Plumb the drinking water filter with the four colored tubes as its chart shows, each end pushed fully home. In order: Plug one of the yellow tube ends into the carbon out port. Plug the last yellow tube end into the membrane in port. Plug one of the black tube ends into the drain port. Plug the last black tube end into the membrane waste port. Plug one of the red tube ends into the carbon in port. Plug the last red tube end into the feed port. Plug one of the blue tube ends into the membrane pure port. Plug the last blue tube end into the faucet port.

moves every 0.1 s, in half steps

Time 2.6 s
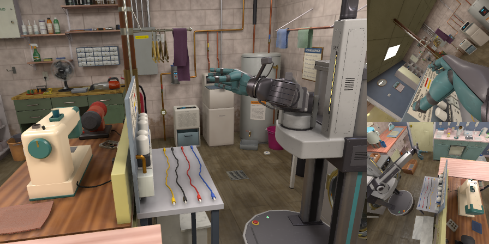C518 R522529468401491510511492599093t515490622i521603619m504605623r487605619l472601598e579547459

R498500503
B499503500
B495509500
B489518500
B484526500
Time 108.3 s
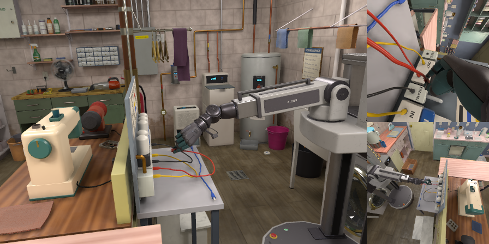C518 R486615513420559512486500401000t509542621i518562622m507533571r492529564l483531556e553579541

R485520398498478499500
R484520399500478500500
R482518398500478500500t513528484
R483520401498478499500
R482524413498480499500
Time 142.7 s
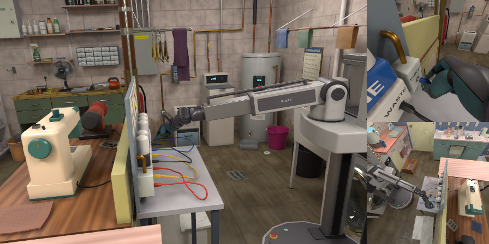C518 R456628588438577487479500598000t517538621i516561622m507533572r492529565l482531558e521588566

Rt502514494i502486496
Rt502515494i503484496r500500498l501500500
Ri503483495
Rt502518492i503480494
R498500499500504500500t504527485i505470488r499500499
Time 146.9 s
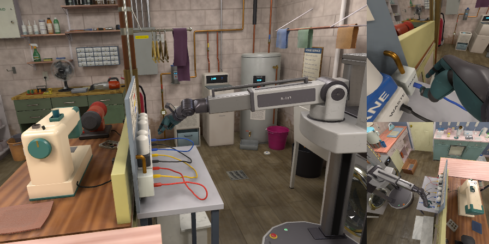C518 R463615588437577488482500598014t515525622i515571623m506536587r491531578l481533570e526579565

R564446510i500506500
R556456509
R540468508
R524480507
R511490502
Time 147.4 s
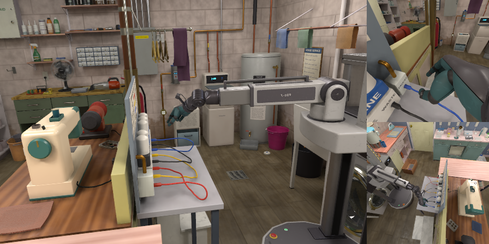C518 R475605590437577488482500598020t515521622i515575623m506536587r491531578l481533570e539569567

R502496501
R499500502
hold
hold
hold
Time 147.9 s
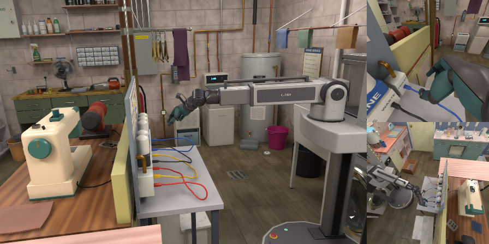C518 R475605590437577488482500598020t515521622i515575623m506536587r491531578l481533570e540569567

hold
hold
hold
hold
hold
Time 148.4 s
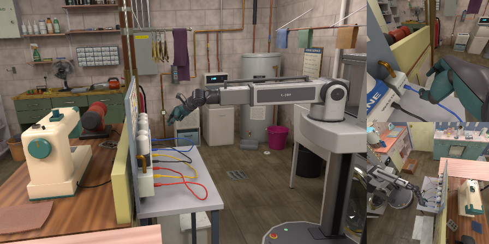C518 R475605590437577488482500598020t515521622i515575623m506536587r491531578l481533570e540569567

done
